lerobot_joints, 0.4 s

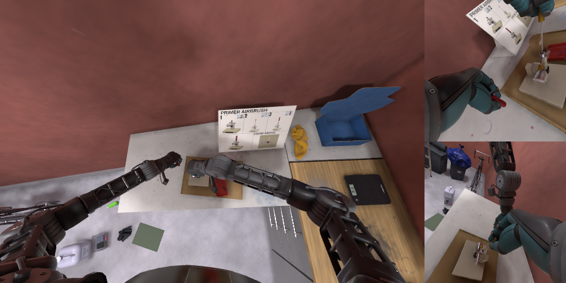R joints 38 22 -83 99 46 -47 -7, 339 96 210, 0 1 -100, 15 99 1, 0, tips 15 39 124, 24 52 126, 6 50 125, -10 42 61. L joints 6 49 -53 95 20 -26 28, 399 228 94, 0 -1 -100, -88 48 -1, 5, tips 15 -37 124, 24 -58 124, 6 -57 125, -11 -43 56. Torso joints 732. Base. Head 6 69. Camera 216 6 970, 36 4 -93, 11 -99 0
{"right_j1.pos": 38.0, "right_j2.pos": 22.5, "right_j3.pos": -82.7, "right_j4.pos": 99.1, "right_j5.pos": 45.5, "right_j6.pos": -46.7, "right_j7.pos": -7.5, "right_grip.pos": 0, "right_thumb_x.pos": 15.0, "right_thumb_y.pos": 39.3, "right_thumb_z.pos": 124.0, "right_index_x.pos": 24.0, "right_index_y.pos": 52.2, "right_index_z.pos": 125.8, "right_middle_x.pos": 6.1, "right_middle_y.pos": 49.5, "right_middle_z.pos": 124.8, "right_ring_x.pos": -10.4, "right_ring_y.pos": 41.6, "right_ring_z.pos": 60.7, "left_j1.pos": 6.0, "left_j2.pos": 49.5, "left_j3.pos": -53.2, "left_j4.pos": 95.3, "left_j5.pos": 19.8, "left_j6.pos": -25.7, "left_j7.pos": 27.6, "left_grip.pos": 6, "left_thumb_x.pos": 14.8, "left_thumb_y.pos": -36.8, "left_thumb_z.pos": 124.2, "left_index_x.pos": 23.7, "left_index_y.pos": -57.5, "left_index_z.pos": 124.4, "left_middle_x.pos": 5.9, "left_middle_y.pos": -57.0, "left_middle_z.pos": 124.9, "left_ring_x.pos": -10.7, "left_ring_y.pos": -43.3, "left_ring_z.pos": 55.5, "t1.pos": 732.0, "forward.pos": 0.0, "left.pos": 0.0, "turn_left.pos": 0.0, "pan.pos": 6.1, "tilt.pos": 68.7}

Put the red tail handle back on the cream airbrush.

{"right_j1.pos": 37.3, "right_j2.pos": 21.8, "right_j3.pos": -83.2, "right_j4.pos": 96.0, "right_j5.pos": 45.9, "right_j6.pos": -44.5, "right_j7.pos": -9.2, "right_grip.pos": 0, "right_thumb_x.pos": 15.3, "right_thumb_y.pos": 42.5, "right_thumb_z.pos": 122.7, "right_index_x.pos": 23.2, "right_index_y.pos": 49.8, "right_index_z.pos": 124.0, "right_middle_x.pos": 6.4, "right_middle_y.pos": 47.9, "right_middle_z.pos": 124.6, "right_ring_x.pos": -10.4, "right_ring_y.pos": 41.6, "right_ring_z.pos": 60.6, "left_j1.pos": 6.0, "left_j2.pos": 49.5, "left_j3.pos": -53.2, "left_j4.pos": 95.3, "left_j5.pos": 19.8, "left_j6.pos": -25.7, "left_j7.pos": 27.6, "left_grip.pos": 0, "left_thumb_x.pos": 15.3, "left_thumb_y.pos": -48.7, "left_thumb_z.pos": 120.3, "left_index_x.pos": 22.4, "left_index_y.pos": -50.7, "left_index_z.pos": 122.0, "left_middle_x.pos": 5.5, "left_middle_y.pos": -51.5, "left_middle_z.pos": 122.1, "left_ring_x.pos": -10.2, "left_ring_y.pos": -42.9, "left_ring_z.pos": 55.9, "t1.pos": 732.0, "forward.pos": 0.0, "left.pos": 0.2, "turn_left.pos": 0.0, "pan.pos": 6.1, "tilt.pos": 68.7}
